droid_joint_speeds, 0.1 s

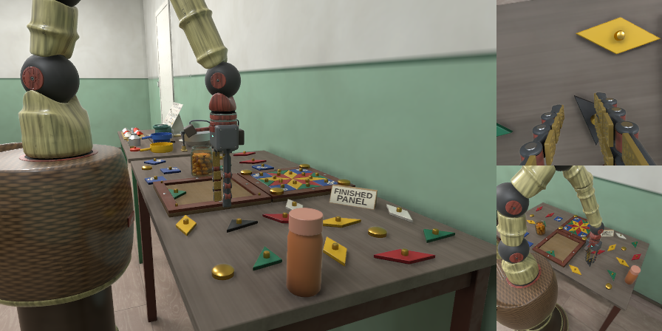R joints 13 12 30 113 1 25 -28, 460 -96 98, 0 1 -100, -23 97 1, 36. Torso joints 308. Base. Camera 465 -935 371, 6 97 -23, 100 -6 0

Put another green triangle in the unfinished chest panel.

[0.33, 0.29, -0.11, -0.41, 0.00, 0.24, -0.32, 0.73, 0.000, 0.000, 0.000, 0.00]
